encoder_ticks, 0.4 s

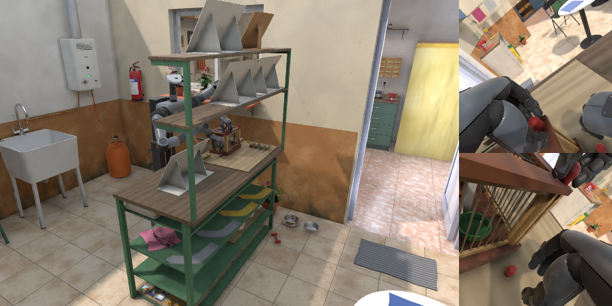R joints 37 42 -48 123 35 -76 39, 522 -28 995, 0 0 -100, 85 53 0, 28, tips 17 25 123, 26 70 125, 6 70 124, -13 40 67. L joints 120 62 -108 108 -98 58 -102, 548 61 1124, 2 -2 -100, -100 -5 -2, 22, tips 17 -28 123, 25 -67 124, 6 -67 124, -13 -42 59. Torso joints 711. Base. Camera 1816 -1952 1857, -49 80 -36, 85 52 0
2464,2529,1501,3451,2448,1183,2488,28,17,25,123,26,70,125,6,70,124,-13,40,67,3417,2752,818,3274,929,2703,888,22,17,-28,123,25,-67,124,6,-67,124,-13,-42,59,711,0,0,2048

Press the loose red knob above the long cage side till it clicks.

2464,2529,1501,3451,2448,1183,2489,28,17,24,123,25,69,125,6,70,124,-13,40,67,3421,2756,822,3270,938,2708,878,25,17,-27,123,25,-67,124,6,-68,125,-13,-41,67,711,0,0,2048
